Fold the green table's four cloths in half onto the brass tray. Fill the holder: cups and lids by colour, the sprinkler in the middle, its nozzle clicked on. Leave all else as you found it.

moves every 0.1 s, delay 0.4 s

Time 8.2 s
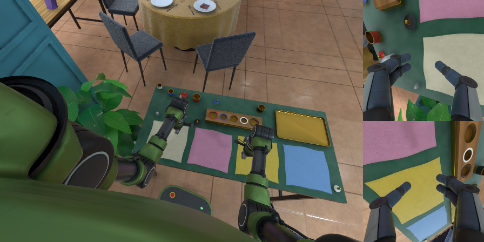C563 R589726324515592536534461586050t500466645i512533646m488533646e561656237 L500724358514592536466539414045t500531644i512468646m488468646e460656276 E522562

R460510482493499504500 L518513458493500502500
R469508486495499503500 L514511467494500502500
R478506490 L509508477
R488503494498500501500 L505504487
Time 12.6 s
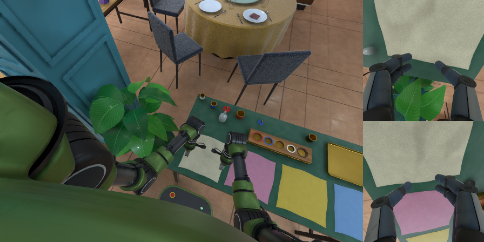C563 R560736310506599516537483591046t500468646i512531647m488531647e557656234 L513736329506599516463517409046t500532645i512469647m488469647e462656273 E522562

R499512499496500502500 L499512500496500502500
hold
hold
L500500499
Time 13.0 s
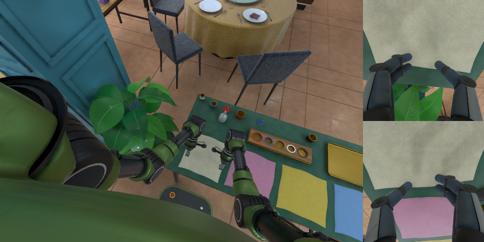C563 R560744310501600504538496593046t500468646i512531647m488531647e558654245 L514744329502600504462504407046t500532645i512469647m488469647e469654281 E522562

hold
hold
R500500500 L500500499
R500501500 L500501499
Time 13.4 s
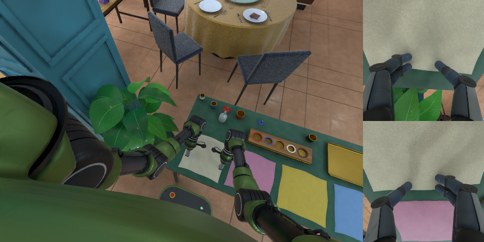C563 R560747310500600500538500593046t500468646i512531647m488531647e559653249 L514747329500600500462500407046t500532645i512469647m488469647e471653285 E522562

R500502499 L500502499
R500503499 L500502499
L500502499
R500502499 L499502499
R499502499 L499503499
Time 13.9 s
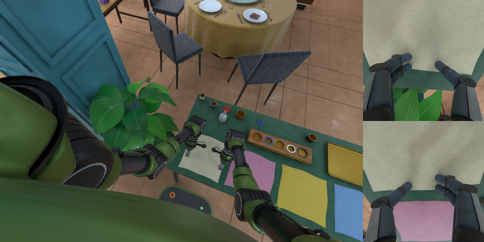C563 R560747310500600500538500593046t500468646i512531647m488531647e559653249 L514747329500600500462500407046t500532645i512469647m488469647e472653285 E522562

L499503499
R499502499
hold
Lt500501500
